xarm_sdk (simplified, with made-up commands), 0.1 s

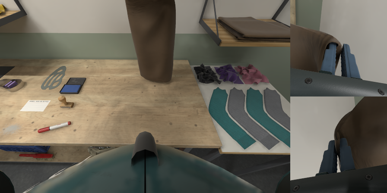R 693 -83 1124, 86 3 -51, -51 1 -86, 7. L 689 63 1131, 86 4 -51, 51 -4 86, 11. Base. Head 0 49. Camera 112 -1 1183, 66 0 -76, 0 -100 0
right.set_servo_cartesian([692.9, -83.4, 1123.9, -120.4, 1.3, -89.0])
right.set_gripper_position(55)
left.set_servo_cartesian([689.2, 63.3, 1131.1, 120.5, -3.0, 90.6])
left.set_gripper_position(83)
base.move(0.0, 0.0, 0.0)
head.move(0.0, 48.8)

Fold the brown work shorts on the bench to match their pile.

right.set_servo_cartesian([687.9, -82.5, 1127.9, -120.0, 1.3, -88.9])
right.set_gripper_position(43)
left.set_servo_cartesian([684.5, 64.1, 1134.4, 120.1, -2.9, 90.6])
left.set_gripper_position(43)
base.move(-44.1, 1.8, 0.2)
head.move(0.1, 48.7)
